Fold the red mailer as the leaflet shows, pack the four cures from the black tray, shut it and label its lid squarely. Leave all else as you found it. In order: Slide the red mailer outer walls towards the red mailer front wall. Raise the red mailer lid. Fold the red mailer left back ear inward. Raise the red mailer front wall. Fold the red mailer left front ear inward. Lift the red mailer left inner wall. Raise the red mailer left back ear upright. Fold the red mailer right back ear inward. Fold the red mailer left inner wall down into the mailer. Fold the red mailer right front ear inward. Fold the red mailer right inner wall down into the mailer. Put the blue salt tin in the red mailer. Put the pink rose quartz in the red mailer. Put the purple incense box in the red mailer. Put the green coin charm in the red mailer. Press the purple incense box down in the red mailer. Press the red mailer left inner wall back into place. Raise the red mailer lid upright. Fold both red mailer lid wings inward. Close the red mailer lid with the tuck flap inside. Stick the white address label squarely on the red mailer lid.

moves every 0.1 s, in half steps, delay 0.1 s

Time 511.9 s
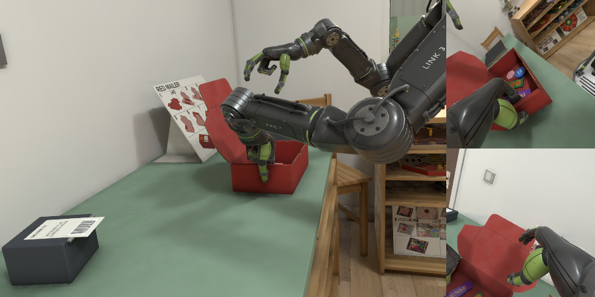C515 R526527520447584487416450523077t515501625i523592625m506592625r490540566l479539560e627540556 L522580474501600503463503407003t515469624i520450625m504451624r490459557l478459552e562541400

R437494510507504530500
R436496511506504533500 Lr500498499
R436502511506506533500
R433506510506506533500
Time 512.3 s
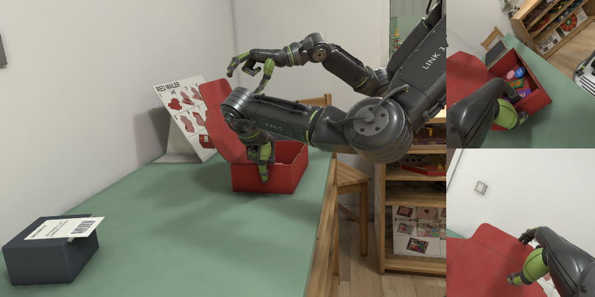C515 R511526523429570493431432522077t515501625i523592625m506592625r490540566l479539560e625544549 L522580474501600503463503407003t515469624i520450625m504451624r490457556l478459551e562541400

R431512506507504535500
R434518507507504530500
R454536506499504507500e480506465
R472550507492502484500e481488503 Lt501472489m501511494l500499500
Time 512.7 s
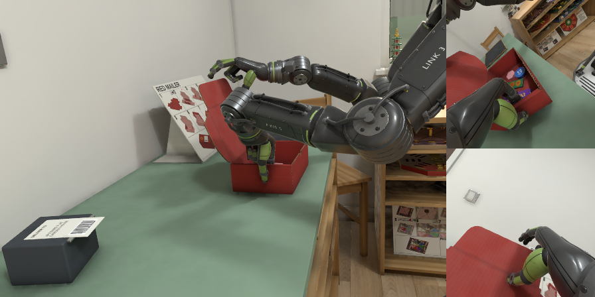C515 R498531524418558497443421522077t515501625i523592625m506592625r490540566l479539560e620548538 L521580474501600503463504407003t515469624i520450625m504450624r490457556l478459551e562541400

R477552512490500471500e476474519
R473548514489500470500e467466524
R470548516488502468500i500496501m500499500
R470548516490500471500t500505500i500491502m500496500r500500499l500500499
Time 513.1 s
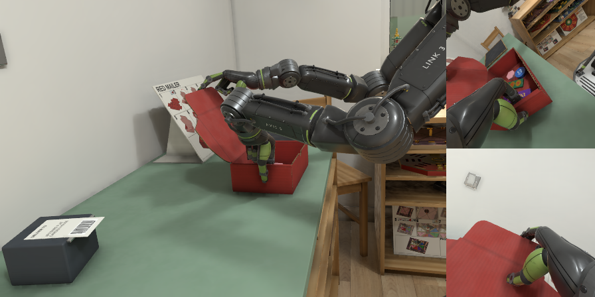C515 R492541527431572492429436528082t516501625i524602624m507594625r490540566l479539560e614541542 L521580474501600503463503407003t514469624i520450625m505450624r490457556l478458551e562541400

R484536508499500494500t499510500i499487502m500493500r501500497l500500497
R504520500507500519500t500516501i499483503m500490500
R517512494509498531500t499515501r500500497l501500497 Lt500472489
R520512492510496533500t499510500i499486502m500492499r500500497
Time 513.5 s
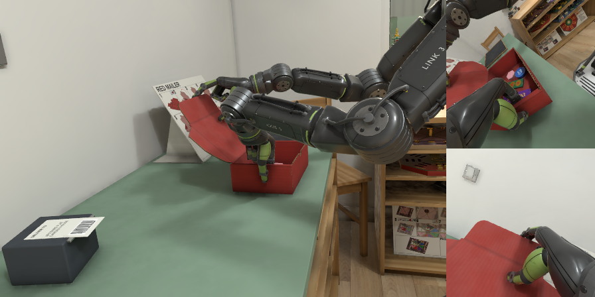C515 R490543527424565493436428526069t517512626i524600624m507591625r490540563l479540556e615543539 L521580474501600503463504407003t514469624i520450625m505450624r490457556l478458551e562541400

R522514491511496535500t499501500i499489502m500496500r500500497l501501498
R526516489511496535500t499495500i499490502m500498500r500500497l500500498
R530520489510496533500t499492500i499492502l500500498
R534526487509496531500t499492499m500499500r500501499l500501499
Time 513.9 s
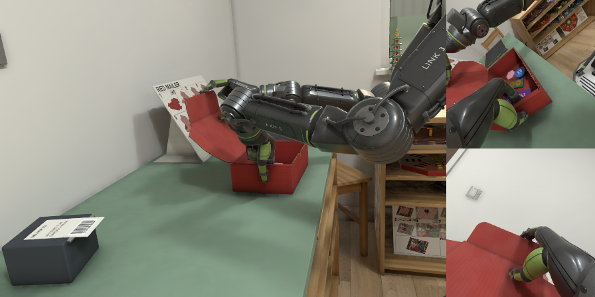C515 R494543526412547494452414519073t516509625i524601624m506592625r490540560l479540554e622553526 L521580474501600503463503407003t514469624i520450625m505450624r490457556l478458551e562541400

R542538485507494528500t499494499i500491501r499502500l500501500
R547546482506496520500t500495499i500489501m500500501r500500504l500499503e539526444
R545550483500502500500i500488501r500499504l500499503e545520474
R537546485496504484500t500498500i500489501e545516495 Lt499473489i499515493
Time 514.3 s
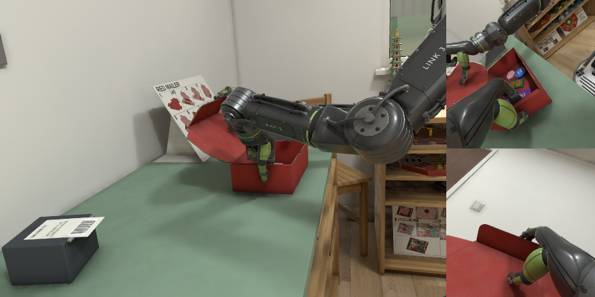C515 R503551523407537494463408515078t515502624i524596624m506594626r490540562l478540556e630559515 L521580474501600503463504407003t514469624i520450625m505450624r490457556l478458551e562541400

R523530493496504484500i499491501m500499499r500500502l500500502
R508512498499502494500i499492501m500498499r500500502 Li498513494
R493486504504498512500l500500502 Li495509496
R484468508509494527500m500498500r500500502
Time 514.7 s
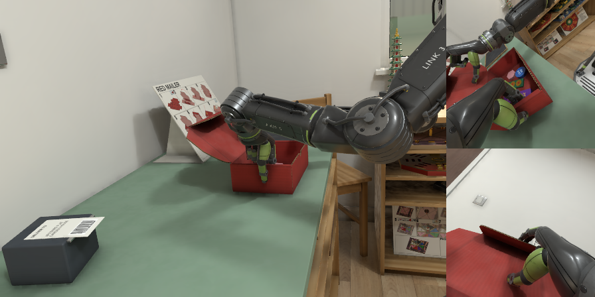C515 R505553522408539494460410516076t515501624i524590625m506593625r490540565l478540558e632559514 L521580474501600503463504407004t514469624i523450625m505451624r490457556l478458551e562541400

R477450512513494534500i500496500r500501501e461484507 Li497512494
R475438513513496534500i500498500e457480522 Li497514493
R483436511511498535500m500501500l501499501e464480525
R498438505510498533500i500501500 Li495511495
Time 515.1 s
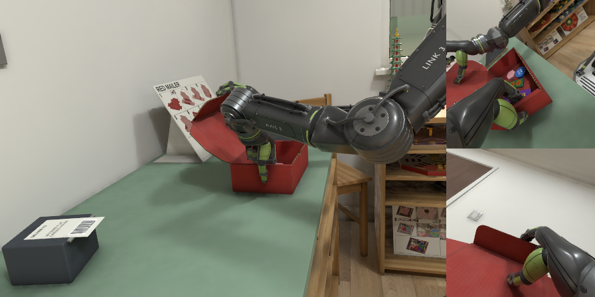C515 R500539524401513493486401506074t515501624i524587625m506592625r490540566l479539559e624556517 L521580474501600503463504407003t514469623i525451625m505451624r490457556l478458551e562541400

R526432498508498520500i500504500
R546430494i500505500
R538456494501500502500 Li497515493
hold
